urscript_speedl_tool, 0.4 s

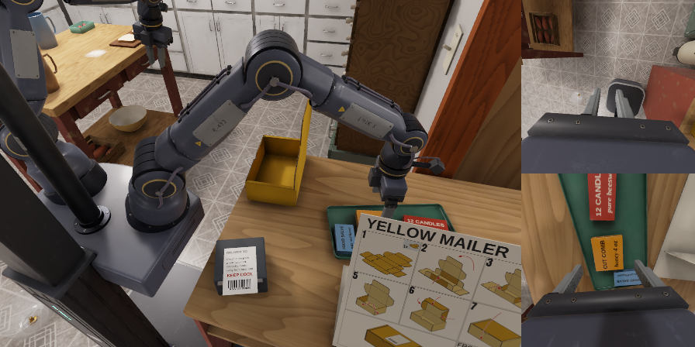R 277 611 497, 0 100 0, -11 1 -99, 96. L -371 423 990, -18 98 11, 93 21 -30, 28. Base. Camera 710, -4 70 71, 100 5 0

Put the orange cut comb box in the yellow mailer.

speedl(in_tool([0.005, 0.001, 0.116, -0.01, -0.03, 0.00]), a=5) # right
rq_move(33) # right
speedl(in_tool([0.000, 0.000, 0.000, 0.00, 0.00, 0.00]), a=5) # left
rq_move(191) # left
set_base([0.000, 0.000, 0.000])
